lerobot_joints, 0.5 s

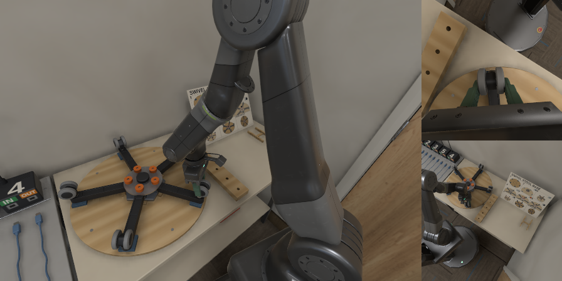R joints -30 39 108 -5 43 165, 408 111 90, -11 -13 -98, -76 65 0, 44. Torso joints 462. Base. Camera 14 311 641, 69 -39 -61, -43 -90 9
{"j1.pos": -30.0, "j2.pos": 39.0, "j3.pos": 107.8, "j4.pos": -5.0, "j5.pos": 42.6, "j6.pos": 164.6, "grip.pos": 40, "t1.pos": 461.8, "forward.pos": 0.0, "left.pos": 0.0, "turn_left.pos": 0.0}

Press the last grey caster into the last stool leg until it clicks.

{"j1.pos": -29.8, "j2.pos": 43.6, "j3.pos": 108.4, "j4.pos": -5.6, "j5.pos": 37.5, "j6.pos": 165.2, "grip.pos": 22, "t1.pos": 461.4, "forward.pos": 0.0, "left.pos": -0.1, "turn_left.pos": 0.0}
